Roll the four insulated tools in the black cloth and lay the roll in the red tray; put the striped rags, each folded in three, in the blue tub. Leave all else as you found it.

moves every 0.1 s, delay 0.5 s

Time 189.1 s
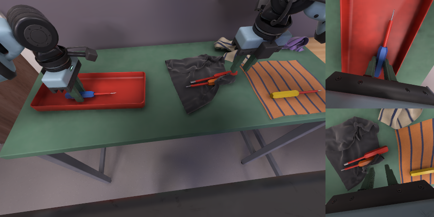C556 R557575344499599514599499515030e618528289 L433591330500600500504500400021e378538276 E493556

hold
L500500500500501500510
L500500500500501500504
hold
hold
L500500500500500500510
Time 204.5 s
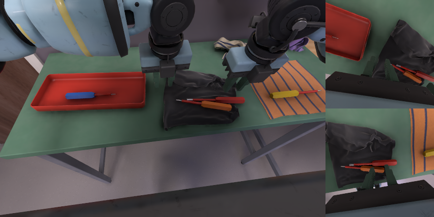C556 R547576326498599514599500511028e619527288 L499577331498599516599500512028e427524297 E493556

R500499503501500500500 L500499509
R500500501
hold
hold
R498502501 L501502500500501500503
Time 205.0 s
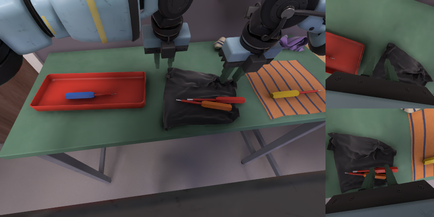C556 R546575333498599516599500511028e616527291 L500575348497597525599500512028e433523297 E493556

R497505502499500500500 L502505500500503500505
R495509505497500500500 L503509501499504501500
R494512507497500500500 L504513501498505501500
R493514508497500500500 L504515501497506501500
R493516507497500500500 L504515502497506501503
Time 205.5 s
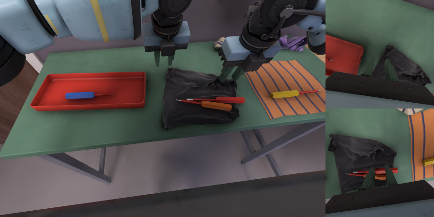C556 R546575334498598517599500511028e616527291 L500575350497597525599500511028e435523297 E493556

R494516506 L504516502498505501500
R496517505499500499500 L503518502499504501500
R498518503499500499500 L501517502
R499517502 L501516502
R499513502 L501513501
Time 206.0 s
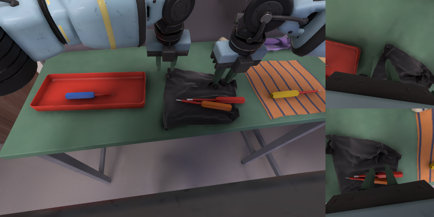C556 R542580337498599512599500511028e613529294 L501580350498597522600502502036e436526298 E493556

R500508501e500500500 L500509501
R500504500
L500501500
hold
R500500500
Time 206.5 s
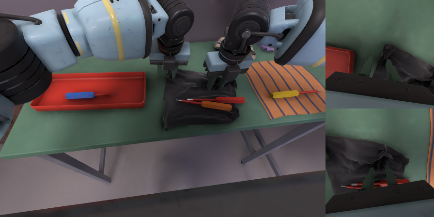C556 R541590339499599510599500511028e610533297 L503589352498598521600503498036e439532298 E493556

R500500500500500500492 L500500500499500500488
L501500500
R500500500500500500490 L502501500500500500485
hold
R500500500500500500488 L501500500500500500494
L501500501500500500494
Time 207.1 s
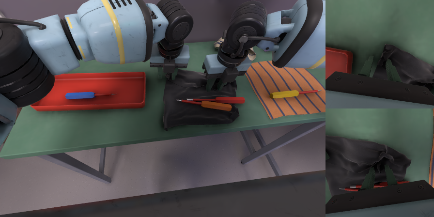C556 R541591339499599510599500511028e609533297 L503591352498598521600503498034e439533298 E493556

L501500501
L501500500
hold
hold
hold
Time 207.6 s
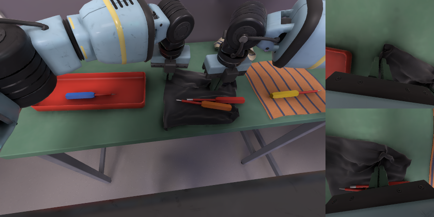C556 R541591339499599510599500511002e609533297 L503591352498598521600503498007e440534298 E493556

hold
R500497502501500501500 L499497501501500500500
R501492504503500501500 L497493503502499500500
R501486507506500501500 L496488505504498500500
R501482510507500501500 L495485506506498500500e494488500
R501482514508500501500 L494484508507498500500e492487499
R501484517509500501500 L492485511506498501500e493490498
R500487520510500501500 L491488514506498501500e496493499
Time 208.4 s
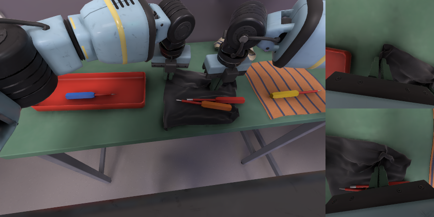C556 R541591339499599511599500511002e610533297 L504591352498598521600503498007e440533298 E493556

R500491522509500501500 L492491515506498500500e495496499
R499493523509500501500 L492493515506498500500e498495500
R498494524509500501500 L492494515505498500500e497497499
R498494523509500501500 L493494514505498500500
R499496522509500501500 L494496513505499500500
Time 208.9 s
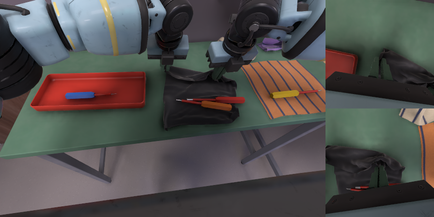C556 R541582346497597524599500511002e611530295 L501583356497595531600503501007e437528298 E493556

R499497517507500501500 L495497509504499500500
R499497511504500501500 L497497506
R499498505502500500500 L499498503
R500500502501500500500
L500500500
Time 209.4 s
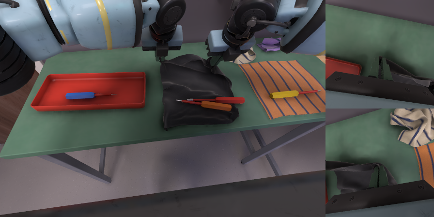C556 R541578358496592540599500511002e610530296 L497580364496591540600502505007e436527298 E493556

hold
hold
hold
R500501503501500500500 L499502502501500500500
R501503507502500500500 L499504504501499500500
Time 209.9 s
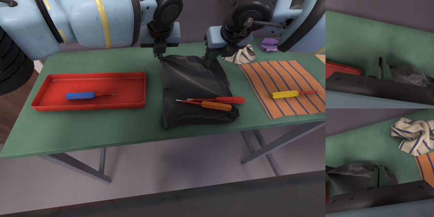C556 R541577363495588547599500511002e609530297 L495578367495590543600502506007e435526298 E493556

R502506512503500501500 L498506506502499500500
R503508517504500501500 L497508508503499500500
R503510519505500501500 L496509510503499500500
R503510519505500500500 L497510510503499500500
R504510519505500500500 L497509510503499500500
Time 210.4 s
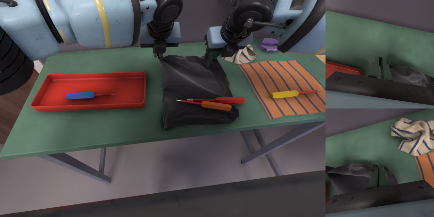C556 R541577364495588547599500511002e609530297 L495579367495590544600502506007e435527298 E493556

R504510520505500501500 L497509510503498499500
R503510519505500501500 L497509510503498499500
R502509518505500501500 L498509509503499500500
R502507514504500501500 L498507507503499500500
R502504509503500500500 L498505505
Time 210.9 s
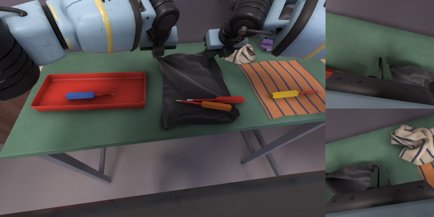C556 R542582372494584553599500511002e608534298 L494583372495588548600501508007e436530298 E493556

R501502504 L499502502501500500500
hold
hold
hold
R501503501 L497502502
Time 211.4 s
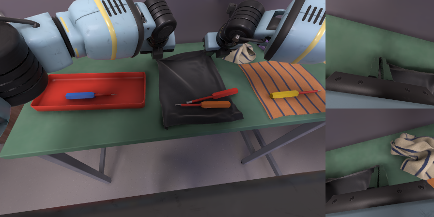C556 R544587382493580560599500511002e607537299 L493587377494585552599500511007e437533298 E493556

R501506501 L495504503
R501507502 L494506504
R501506502500500500524 L495505504500500500522
R501504501 L496503502
hold
hold
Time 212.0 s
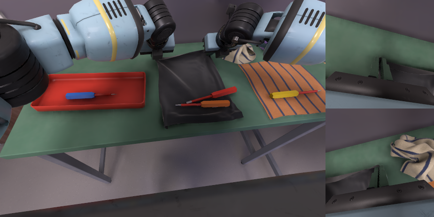C556 R545588383493579561599500511002e606538299 L492588377494585553599500511007e437534299 E493556

hold
hold
hold
hold
R500499499 L500499500
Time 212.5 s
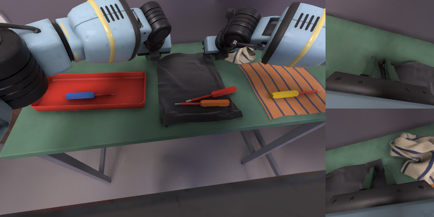C556 R545590384493579561599500511026e606539299 L490590379494585553599500511029e436535299 E493556

R500494496 L501494497499500500500
R501488491499501500503e505490497 L500487492e495487500
R502480483497503501500 L497479486498502501500
R503476476495505502500 L494475482496504501500
R504481474493509503500 L491479482495508502500
R503489476492512504500 L486488485495511503503
R502495481492512504500 L483495486495513503500
R502497485493511503500 L482496487495514503500
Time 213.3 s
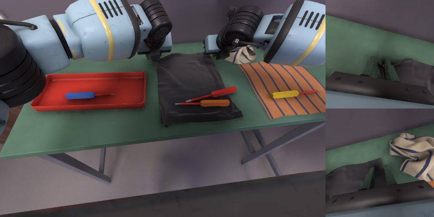C556 R545588382493579561599500511029e607537298 L490587377494585552599500511029e435532298 E493556

R502497487494510503500 L481497486495514504500
R502498487495509503503 L480497486494515505500
R502499488495509503500 L479497485494515505500e477494493
R502499488495508503500 L480497485494515504500e477494493
R501498488495508503500e501498499 L480497485495515504500e479496492
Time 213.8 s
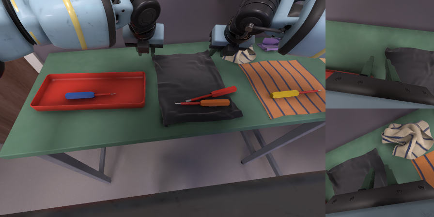C556 R547579369498586552600507494029e611532296 L484578368498589546600505495032e423526297 E493556

R501498488495509502500e500496500 L480497486495515504500e479497493
R501498488495509502500 L480497486495515504500
R502498488495509503500 L480497485494515504503
R502498488495508503500 L480497485494515505500
R502498488496508503500 L480497485495515505500
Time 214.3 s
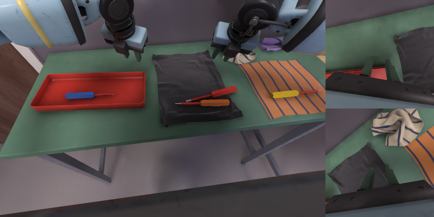C556 R548578362500590543596511476032e611531295 L473577360503593538594511467032e410524293 E493556

R502498489496509503500 L479497485495515504500
R502498488495509503503 L479497485494515504500
R502498488495508502500 L480497486494515504500
R502498488495509503500 L481497486495515504500e488494491
R502498487494510503500 L481497486495515504500e488495491
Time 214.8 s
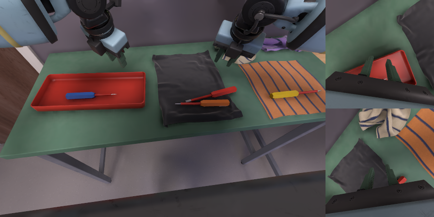C556 R548577356502594534591513460032e612530295 L462575353504596528579514441035e400523289 E493556

R502498485494511503500 L481497486495514504503
R501498484494512504500 L483499487496513504500
R502501483493514504500 L484502488496512503500
R502502485493515503500 L485503489495513502500
R502504486493515502500 L485505488495513502500
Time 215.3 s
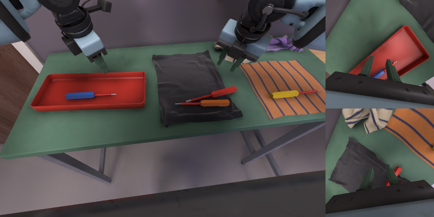C556 R549576349502596526582514444035e613530294 L451573345503598518558513419035e391521284 E493556

R501507488493515501500 L486509488495513501500
R501508489493515501500 L486511488495514501500
R500509490494515501500 L487512488496514501500
R500509491495514500500e500499500 L488510489496513500500
R500508493496511500500e500499500 L491508491497510500500
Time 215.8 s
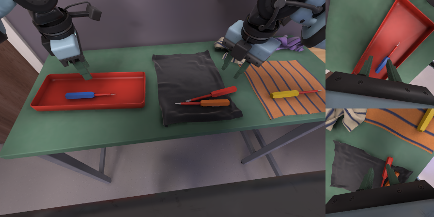C556 R550576341500599514565511425035e615530292 L442573338500599510535509407038e385522280 E493556

R500504496497507500500 L494506494498507500500
R501502498 L497503497e499498498
R500501500500501500500 L499501500499501500500
R500501500
hold
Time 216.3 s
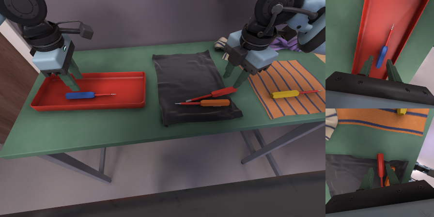C556 R550580335500600503541502409035e615532292 L434579332500600502510502400038e380525276 E493556

hold
R499501500500501500500 L501502500
R498504500500503500500 L501505500
R497509500500506500500 L502510500
R496513500500507500500 L502515501500499500497
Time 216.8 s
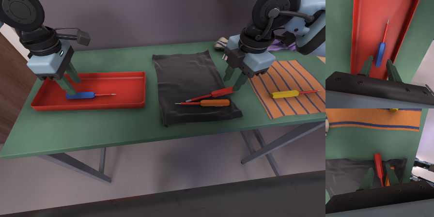C556 R550581334500600500535500406035e615532292 L433580330500600500503500400038e379525275 E493556

R496517499500506500500 L502519501
R497520499500504500500 L501521500
R499517500 L500517500
R500511500 L500511500
R500506500 L500505500
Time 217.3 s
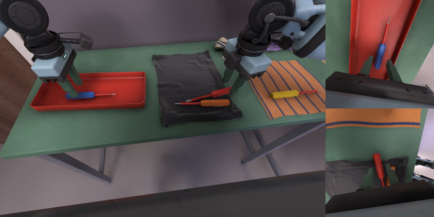C556 R550584334500600500529500404035e615532293 L433584330500600500503500400037e379526276 E493556

hold
hold
R500500500500500500490 L500499500500500500473
R500500500500500500490
R500500500500500500490
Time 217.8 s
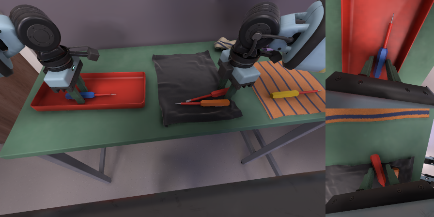C556 R548592334500600500524500403035e614536293 L434592331500600500504500400035e379531276 E493556

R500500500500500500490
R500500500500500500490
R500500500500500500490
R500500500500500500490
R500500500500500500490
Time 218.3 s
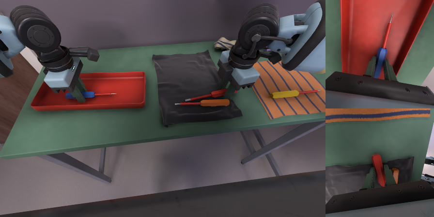C556 R549592334500600500524500403025e614536293 L434592330500600500504500400022e379531276 E493556

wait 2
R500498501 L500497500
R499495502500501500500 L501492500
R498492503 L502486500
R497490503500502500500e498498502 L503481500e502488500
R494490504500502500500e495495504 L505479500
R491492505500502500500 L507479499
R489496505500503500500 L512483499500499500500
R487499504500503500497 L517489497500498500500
